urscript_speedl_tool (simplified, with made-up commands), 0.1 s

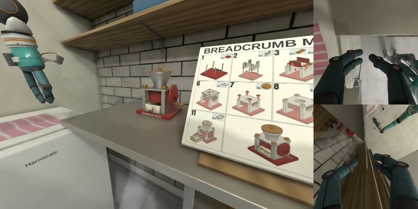R 525 -53 145, -88 -5 48, -39 -50 -77, 36, tips 0 -28 145, 12 26 147, -12 26 146. L -363 63 342, 8 99 12, 85 0 -53, 13, tips 0 16 145, 12 -15 147, -12 -15 146. Base. Head 18 14. Camera 186, 0 24 97, 100 0 0

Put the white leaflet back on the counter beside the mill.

right: speedl(in_tool([0.012, 0.007, 0.140, -0.02, -0.01, -0.04]), a=5)
right: rq_move(181)
right: set_thumb([0.000, 0.000, 0.000])
right: set_index([0.000, 0.000, 0.000])
right: set_middle([0.000, 0.000, 0.000])
left: speedl(in_tool([0.000, 0.000, 0.000, 0.00, 0.00, 0.00]), a=5)
left: rq_move(228)
left: set_thumb([0.000, 0.000, 0.000])
left: set_index([0.000, 0.000, 0.000])
left: set_middle([0.000, 0.000, 0.000])
set_base([0.000, 0.000, 0.00])
set_head([0.00, 0.00])
